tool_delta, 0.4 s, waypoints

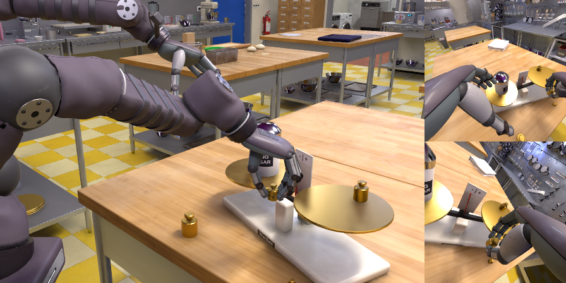R 123 398 788, 10 99 1, 99 -10 9, 15, tips 15 25 140, 21 55 141, 3 55 140, -12 50 136, -27 52 121. L -38 243 1000, 26 87 -43, -86 0 -52, 102, tips 15 17 139, 21 -101 140, 4 -100 141, -13 -101 136, -28 -104 121. Camera 575, 0 34 94, 100 1 0

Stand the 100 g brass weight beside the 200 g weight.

R468593486499500499485t500512497i499493498m501496498r500500500l500500500 L500500500500500500501i500500501r500499500l500500500
